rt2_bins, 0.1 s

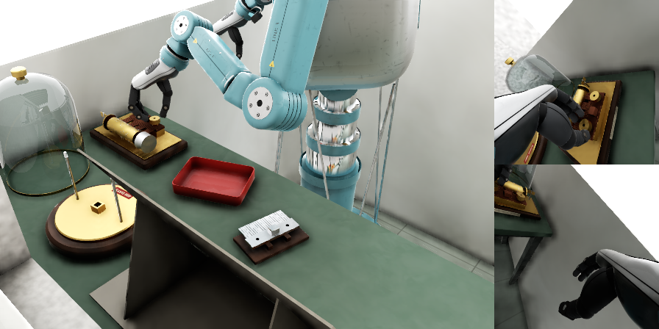R 323 -89 95, 0 0 -100, 100 0 0, 55, tips 15 12 124, 21 82 126, 4 82 125. L 412 229 80, 0 0 -100, -91 -41 0, 25, tips 15 -26 124, 24 -65 125, 6 -66 125. Base. Camera -24 1139 617, 19 -80 -57, -98 -22 -1

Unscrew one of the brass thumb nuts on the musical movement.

0 128 128 128 128 128 128 108 128 128 128 128 128 128 128 128 128 128 128 129 128 129 89 173 128 128 128 128 128 128 128 128 128 128 128 128
